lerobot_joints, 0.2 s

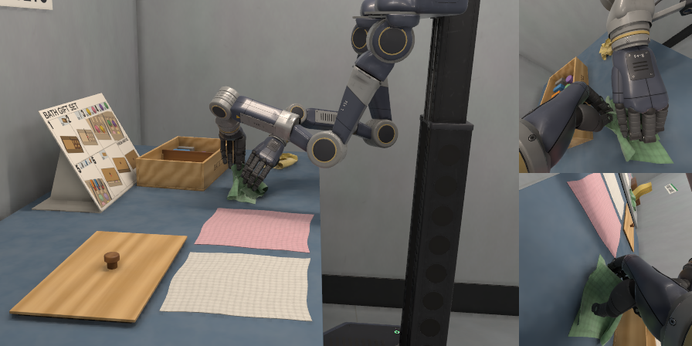R joints 49 -7 -70 100 20 -58 -75, 411 22 35, 45 -2 -89, 15 99 5, 66, tips 15 6 124, 21 87 125, 4 87 125, -13 87 122, -27 90 109. L joints 0 30 -14 76 46 -94 -67, 465 15 85, -5 -5 -100, -1 100 -5, 0, tips 15 -40 124, 22 -51 126, 4 -52 125, -12 -47 122, -28 -49 109. Torso joints 636. Base. Camera 262 1563 475, 9 -96 -26, -100 -10 2
{"right_j1.pos": 48.5, "right_j2.pos": -7.3, "right_j3.pos": -70.3, "right_j4.pos": 100.4, "right_j5.pos": 19.6, "right_j6.pos": -58.3, "right_j7.pos": -75.2, "right_grip.pos": 69, "right_thumb_x.pos": 15.3, "right_thumb_y.pos": 6.3, "right_thumb_z.pos": 124.3, "right_index_x.pos": 20.7, "right_index_y.pos": 87.3, "right_index_z.pos": 125.2, "right_middle_x.pos": 3.8, "right_middle_y.pos": 87.1, "right_middle_z.pos": 125.0, "right_ring_x.pos": -12.8, "right_ring_y.pos": 87.4, "right_ring_z.pos": 121.9, "right_little_x.pos": -27.5, "right_little_y.pos": 89.9, "right_little_z.pos": 109.0, "left_j1.pos": -0.4, "left_j2.pos": 30.2, "left_j3.pos": -14.5, "left_j4.pos": 75.9, "left_j5.pos": 46.4, "left_j6.pos": -94.2, "left_j7.pos": -67.0, "left_grip.pos": 0, "left_thumb_x.pos": 15.0, "left_thumb_y.pos": -40.0, "left_thumb_z.pos": 124.2, "left_index_x.pos": 21.9, "left_index_y.pos": -51.4, "left_index_z.pos": 126.0, "left_middle_x.pos": 4.2, "left_middle_y.pos": -52.0, "left_middle_z.pos": 125.1, "left_ring_x.pos": -12.3, "left_ring_y.pos": -47.2, "left_ring_z.pos": 121.9, "left_little_x.pos": -27.6, "left_little_y.pos": -49.3, "left_little_z.pos": 109.1, "t1.pos": 636.2, "forward.pos": 0.0, "left.pos": 0.0, "turn_left.pos": 0.0}

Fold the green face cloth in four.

{"right_j1.pos": 47.8, "right_j2.pos": -8.7, "right_j3.pos": -69.5, "right_j4.pos": 102.9, "right_j5.pos": 18.2, "right_j6.pos": -60.2, "right_j7.pos": -74.8, "right_grip.pos": 69, "right_thumb_x.pos": 15.3, "right_thumb_y.pos": 6.5, "right_thumb_z.pos": 124.3, "right_index_x.pos": 20.6, "right_index_y.pos": 87.4, "right_index_z.pos": 125.2, "right_middle_x.pos": 3.8, "right_middle_y.pos": 87.4, "right_middle_z.pos": 124.8, "right_ring_x.pos": -12.7, "right_ring_y.pos": 87.6, "right_ring_z.pos": 121.9, "right_little_x.pos": -27.4, "right_little_y.pos": 90.1, "right_little_z.pos": 109.3, "left_j1.pos": -0.5, "left_j2.pos": 30.6, "left_j3.pos": -14.3, "left_j4.pos": 75.8, "left_j5.pos": 46.8, "left_j6.pos": -94.8, "left_j7.pos": -66.5, "left_grip.pos": 0, "left_thumb_x.pos": 20.0, "left_thumb_y.pos": -75.0, "left_thumb_z.pos": 105.3, "left_index_x.pos": 18.5, "left_index_y.pos": -29.1, "left_index_z.pos": 115.3, "left_middle_x.pos": 4.8, "left_middle_y.pos": -42.5, "left_middle_z.pos": 120.2, "left_ring_x.pos": -12.3, "left_ring_y.pos": -47.2, "left_ring_z.pos": 121.9, "left_little_x.pos": -27.6, "left_little_y.pos": -49.2, "left_little_z.pos": 109.1, "t1.pos": 636.2, "forward.pos": 0.0, "left.pos": -0.2, "turn_left.pos": 0.0}
